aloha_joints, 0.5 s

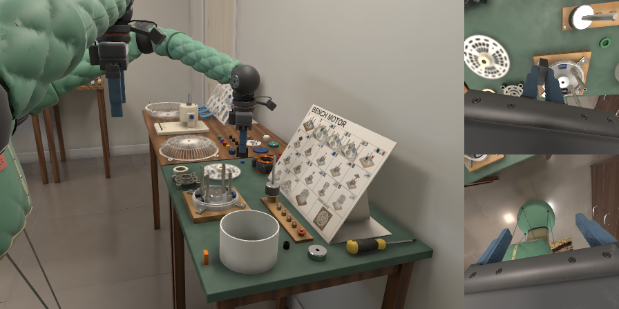R joints 127 54 -86 132 -51 100 -98, 454 -183 368, 0 0 -100, 0 -100 0, 110. L joints 116 32 -114 99 110 -78 47, 789 90 159, 0 0 -100, -23 -97 0, 13. Torso joints 515. Camera 511 -947 540, 21 91 -35, 98 -22 3
[2.032, 0.559, -1.987, 1.731, 1.923, -1.358, 0.818, 0.12, 2.221, 0.950, -1.509, 2.305, -0.893, 1.738, -1.716, 1.00, 0.515]

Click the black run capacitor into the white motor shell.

[2.038, 0.571, -1.932, 1.824, 1.922, -1.384, 0.542, 0.00, 2.219, 0.951, -1.510, 2.306, -0.895, 1.737, -1.716, 1.00, 0.516]
